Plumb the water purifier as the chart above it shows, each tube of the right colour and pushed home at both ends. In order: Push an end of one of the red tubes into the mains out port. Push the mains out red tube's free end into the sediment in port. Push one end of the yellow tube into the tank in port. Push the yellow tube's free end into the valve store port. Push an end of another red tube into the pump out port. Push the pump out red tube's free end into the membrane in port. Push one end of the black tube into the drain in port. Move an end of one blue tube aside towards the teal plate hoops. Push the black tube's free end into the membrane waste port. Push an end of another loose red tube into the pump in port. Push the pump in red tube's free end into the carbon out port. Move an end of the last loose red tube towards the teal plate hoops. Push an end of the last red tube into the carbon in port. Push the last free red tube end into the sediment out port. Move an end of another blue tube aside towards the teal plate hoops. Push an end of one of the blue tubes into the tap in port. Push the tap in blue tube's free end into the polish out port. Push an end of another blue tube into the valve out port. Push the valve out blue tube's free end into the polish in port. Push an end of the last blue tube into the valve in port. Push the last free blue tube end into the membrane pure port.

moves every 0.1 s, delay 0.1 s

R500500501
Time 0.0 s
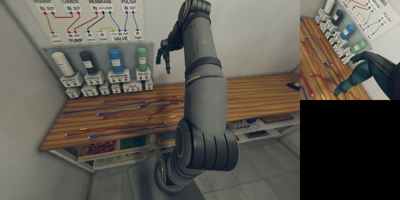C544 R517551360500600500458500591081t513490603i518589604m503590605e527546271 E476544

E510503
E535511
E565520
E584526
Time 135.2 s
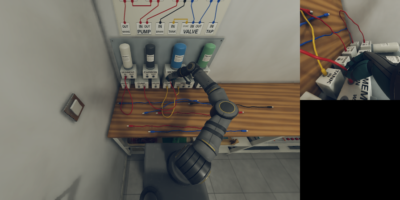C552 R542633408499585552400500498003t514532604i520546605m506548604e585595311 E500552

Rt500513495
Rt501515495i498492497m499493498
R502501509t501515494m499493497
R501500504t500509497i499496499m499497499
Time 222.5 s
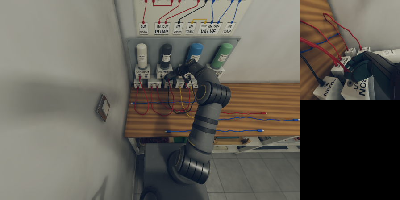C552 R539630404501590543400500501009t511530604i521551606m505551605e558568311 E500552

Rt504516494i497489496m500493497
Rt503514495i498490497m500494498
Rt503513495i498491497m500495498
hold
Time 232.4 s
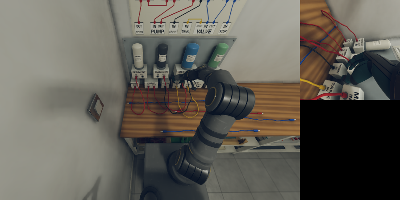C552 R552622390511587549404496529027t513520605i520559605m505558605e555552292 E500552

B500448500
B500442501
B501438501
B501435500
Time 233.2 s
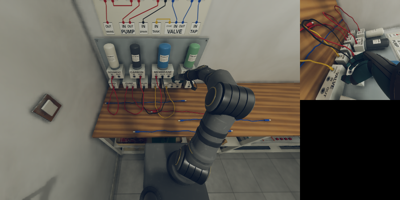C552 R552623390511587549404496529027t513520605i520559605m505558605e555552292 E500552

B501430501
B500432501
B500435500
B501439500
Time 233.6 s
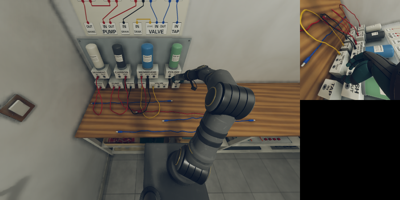C552 R551623390511587549404496529027t513520605i520559605m505558605e554552292 E500552

B501444500
B500449500
B500456500
B500463500
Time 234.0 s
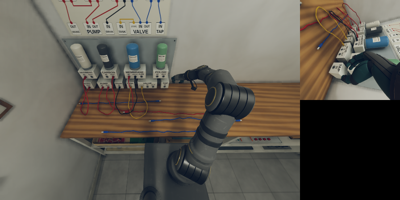C552 R551623390511587549404496529027t513520605i520559605m505558605e554552292 E500552

B500470500
B500477500
B501485500
hold
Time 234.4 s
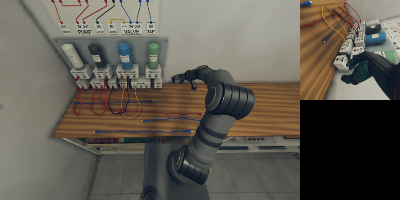C552 R551623390511587549404496529027t513520605i520559605m505558605e554552292 E500552

hold
hold
hold
hold
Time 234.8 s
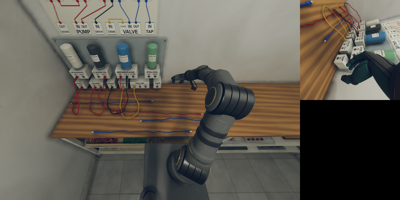C552 R552623390511587549404496529027t513520605i520559605m505558605e555552292 E500552

hold
hold
R506504496500504501500
R512510492500508501500
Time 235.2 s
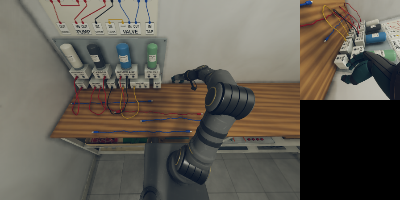C552 R552623390511587549404496529027t513520605i520559605m505558605e554552292 E500552

R519516486500514502500
R524520482501517503500
R528523479501520504500
R529524479501521504500
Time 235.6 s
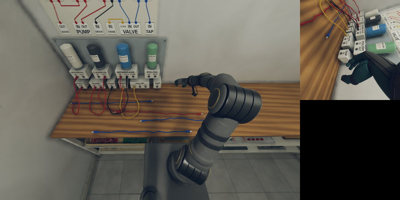C552 R559629385517587547412492546027t513520605i520559605m505558605e555551289 E500552

R529525479500522504500
R529526479500522503500
R530526478500522503500
R530526478500522503500
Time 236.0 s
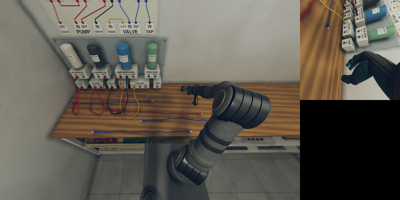C552 R570638377525587542428488569027t513520605i520559605m505558605e556549286 E500552

R530525478500522504500
R530525479500522504500
R530525479501522503500
R530525479501522503500
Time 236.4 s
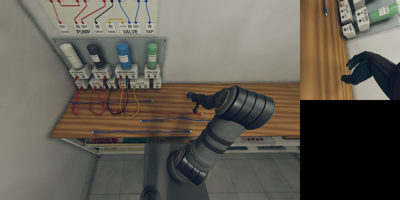C552 R582648368532589534451485586027t513520605i520559605m505558605e559550286 E500552

R530526479501522503500
R531526479500522504500
R531526478501521503500
R530525479501520503500
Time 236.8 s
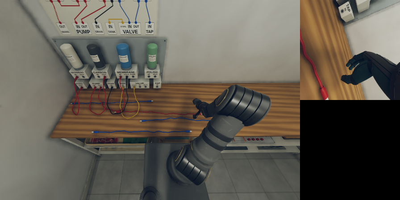C552 R593658360536590525478482596027t513520605i520559605m505558605e561552289 E500552

R525522482501516502500
R519517487501512501500
R511509492
R505503497500503500500
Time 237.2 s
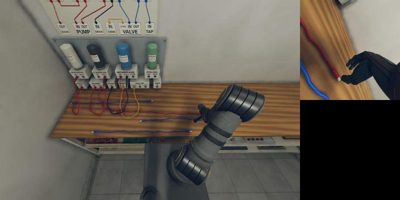C552 R602666354538591519497480598027t513520605i520559605m505558605e565556294 E500552

hold
hold
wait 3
R499500501
hold
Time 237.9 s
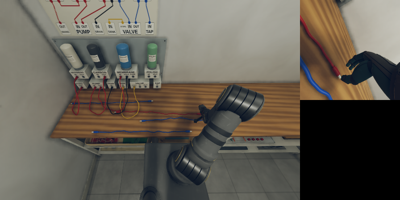C552 R603666353538591519499480598027t513520605i520559605m505558605e566557294 E500552

hold
hold
R497506500t500502500i500499501m500498500
R493513500t500505499i500499500m500498499
R491517500500501500500t501515496i499494499m500493498
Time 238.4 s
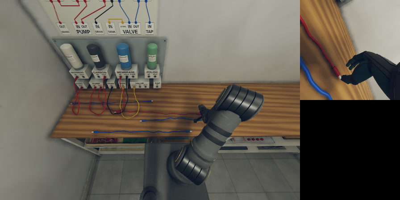C552 R602667353538591519499480598026t513520605i520559605m505558605e566557295 E500552

R492517500t500503499i500498499m500498499
R495515500t500497501i500499501m500501501
R498513500i501501501
Rm500502501
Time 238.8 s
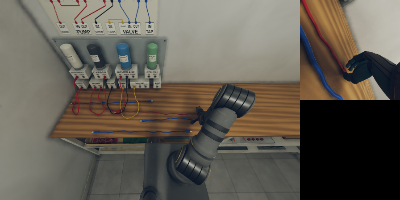C552 R599673353538591518500480598016t513526603i519556605m505555604e567561299 E500552

R500504500
Rt501496501
hold
Rt502495501
Rt502499501i500496500m500497500
Rt502502501i500494500m500495500
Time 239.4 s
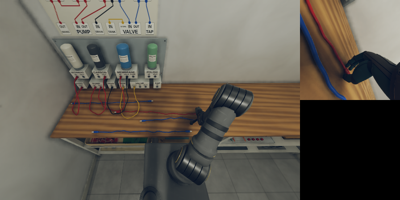C552 R599674353538590518500480598019t511525604i520556606m505556605e567562301 E500552

Ri500494500m500495500
Rt501503501i500494500m500494500
Rt501499500i500499499m500495499
Rt502500500i499497499m500499500
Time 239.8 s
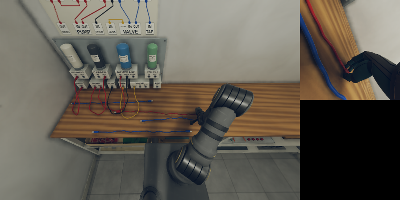C552 R599674353538590518500480598012t511527605i521551606m505551606e567562301 E500552

Rt503509497i499494498m500497498
Rt503517494i498490497m499493496
Rt504522492i498488496m499490495
hold
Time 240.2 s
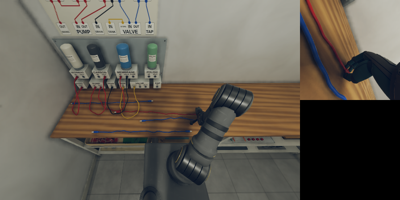C552 R599674353538590518500480598009t511528604i520550605m505550605e567562301 E500552

hold
R504492501
R509481501
R520471500t504517494i498490496m500493497
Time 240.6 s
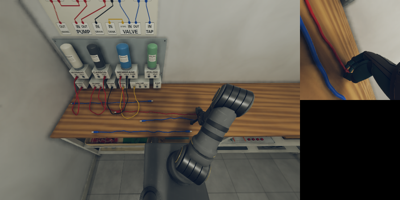C552 R600673353538591518500480598009t511528604i521550606m505549605e567561300 E500552

R531470499t503514495i498491497m500495498
R546479498500501500500
R557490498
R564498498t503515495m500494498
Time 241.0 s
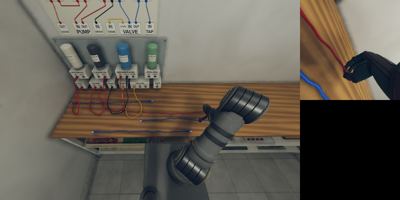C552 R613664353538591518500480598009t512528604i521550606m505549605e568557293 E500552

R565499498500501500500t503517494i497489496m500493497
R565499498t503519492i497488495m500492496
R564500497500502500500t503520492
R564500497m499492496
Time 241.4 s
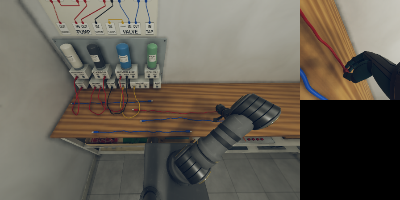C552 R637663352538591518501480598009t512528604i520550606m506549605e579563291 E500552

R563500498
R561502498
R556506498501501499500
R545513499
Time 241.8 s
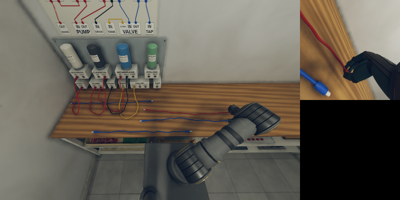C552 R660664351538591517502481598009t511528604i520550606m505549605e590574290 E500552

R533519500
R523522500
R516521500
R508514500
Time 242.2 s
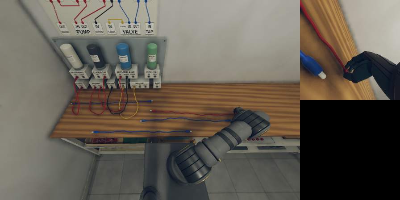C552 R673671351539591517503480598009t511528604i520550606m505549605e596587292 E500552

Rt503514495i498491497m500495498
R500500501
hold
hold
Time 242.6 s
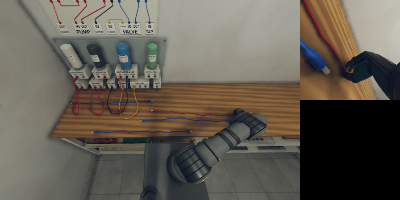C552 R674674351539590518503480598009t511528604i520550606m506549605e598592292 E500552

R500500500t502511497i499493498m499496499
R500500499t501504499i500498499m500499499
Rt500499500i500501500m500501500
R499498499t500499500
R496489499t500498500i499502500m500502500
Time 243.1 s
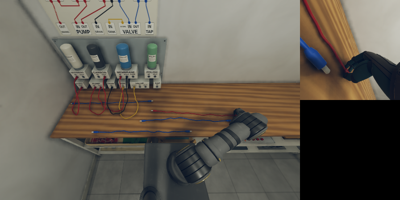C552 R674674351539590518503480598011t511527604i521551606m506550605e598592292 E500552

R493478499499500501500t500498500i500502500m500503500
R486473499500499507500t500494500i500507500m500506500
R479475500500498514500t501495500m500507500
R475482501501497518500t501496500i500505499m500505500
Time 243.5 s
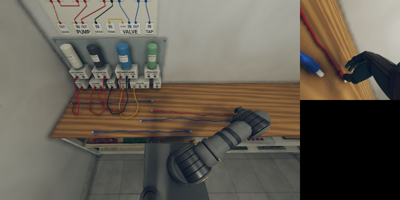C552 R672668350536591518503480598017t511524604i520554606m506554605e596586292 E500552

R475488502501497518500t501498500
R479493501501498516500
R485496500500498512500
R492498501
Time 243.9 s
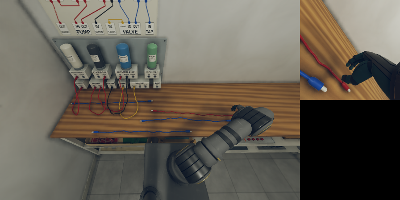C552 R662663350515597519505480598026t512520604i520559605m506558605e594582292 E500552

R496499501500499503500
hold
hold
hold
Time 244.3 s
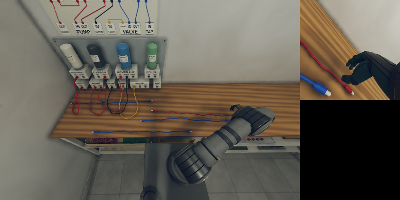C552 R660662350509598520505480598026t512520604i520559605m506558605e594583293 E500552

B500502500
B500508500
B500518500
B500528500
B500536500
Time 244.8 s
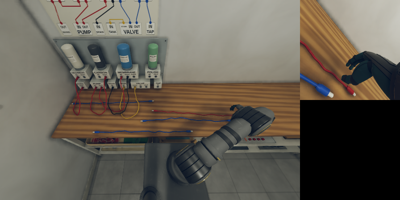C552 R659663350508598520505480598026t512520604i520559605m506558605e593583293 E500552

B500543500
B500551500
B499557500
B499562499
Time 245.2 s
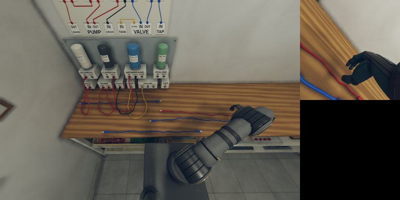C552 R659662350508598520505480598026t512520604i520559605m506558605e593583293 E500552

B500565499
B500568500
B500570500
B499570500
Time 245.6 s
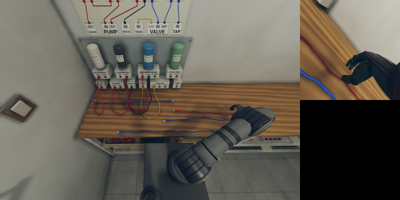C552 R660662350509598520504480598026t512520604i520559605m506558605e593583293 E500552

B499568500
B500565500
B500561500
B500556500
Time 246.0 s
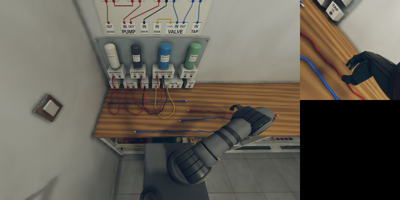C552 R660662350509598520505480598026t512520604i520559605m506558605e594583293 E500552

B500550499
B500543499
B500535500
B500526500
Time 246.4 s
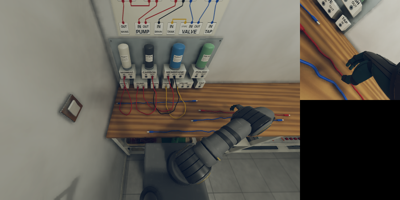C552 R660662350509598520504480598026t512520604i520559605m506558605e594582293 E500552

B500517500
B500508500
hold
hold
